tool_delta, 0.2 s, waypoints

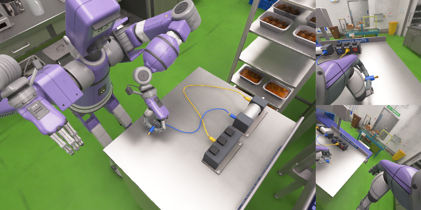R -284 535 292, 0 100 0, 79 0 -62, 96, tips 15 -12 123, 21 106 124, 4 106 125, -13 107 122. L -46 750 416, -26 88 -40, -87 -3 49, 2, tips 18 -34 107, 18 -57 109, 7 -44 64, -10 -42 56. Base. Camera 1847, -3 81 58, 100 3 0

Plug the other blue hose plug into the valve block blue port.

R500500500 L460436470521503448498t500491495i502511493m500499499r500499499 B500500500
